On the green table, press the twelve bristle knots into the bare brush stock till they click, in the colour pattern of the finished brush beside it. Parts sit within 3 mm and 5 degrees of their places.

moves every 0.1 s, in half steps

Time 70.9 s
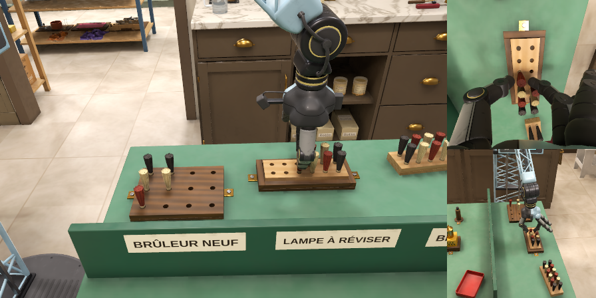C536 R538620414501600508508491599027t500474676i530621660m500524678r470618662e450477392

R501454514r500505496
R502464533i500504497r500504496
R502488540i500503497
R503504527i500504496
R501512510
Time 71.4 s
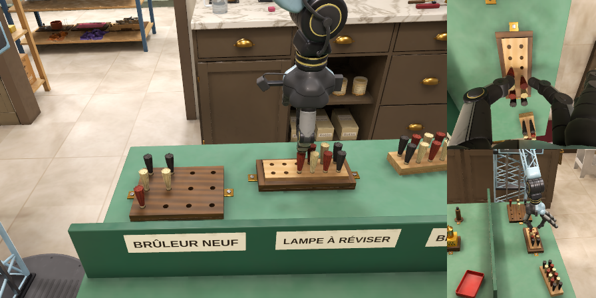C536 R538614420501600508508492599027t500474676i530624658m500524678r470624657e448473396

R500520500i500501499
R500524496
R498534492
R498538492t500496502
hold
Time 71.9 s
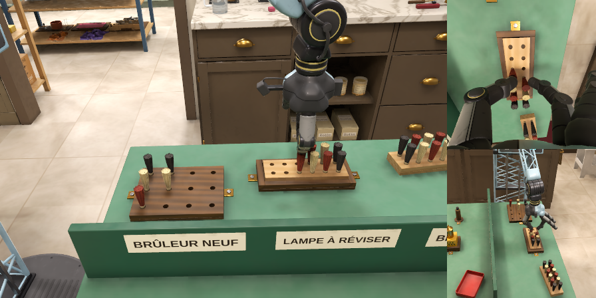C536 R538616418501600507508493599020t500481672i530625657m500524678r470624657e449475396

Rt500490505
Rt500488506
Rt500486506
R499528502t500485506
R499508506t500484507
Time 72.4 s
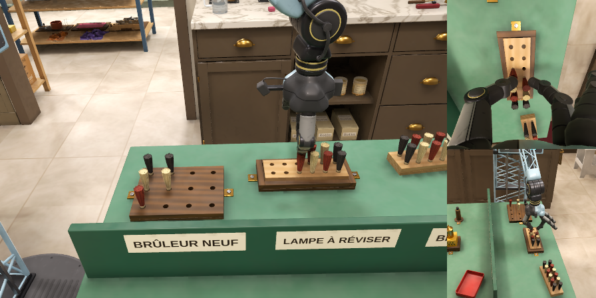C536 R538616419501600507508493599020t500481673i530625657m500524678r470624657e449475396

R495486509504500500500t500483507
R475482504504504500500t500485506
R449482492503508499500t500491502
R419486484503510499500t500504498e464434491
R402490482503512499500t500508497
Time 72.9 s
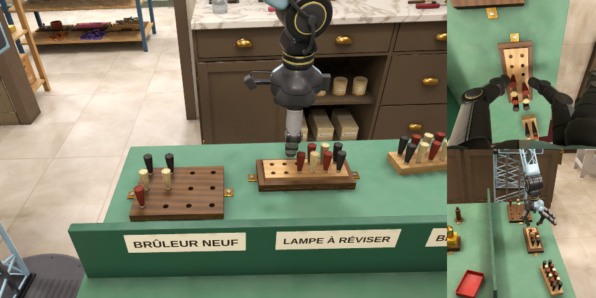C536 R530613418501600508512492599036t500465679i530625657m500524678r470624657e444466395

R392496480500514500500t500509497
R390496479500514500500
R390498479501514503500
R393500478501514503500
R393502478499514502500
